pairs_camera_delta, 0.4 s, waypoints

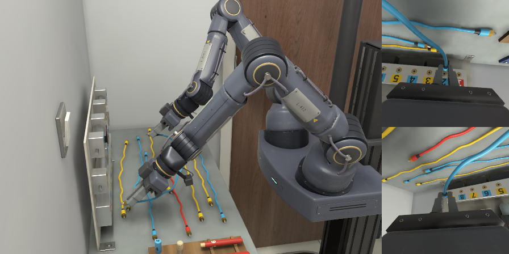R -130 20 1371, -71 59 38, -14 41 -90, 11. L -165 203 1100, -70 69 19, 17 42 -89, 11. Base. Camera 727, 0 -91 -42

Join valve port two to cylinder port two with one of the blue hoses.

R: position x=+0 y=+0 z=+0 grip=-11 | L: position x=-13 y=-3 z=-4 grip=-11 | base forward=+0 left=+0 turn_left=+0.0
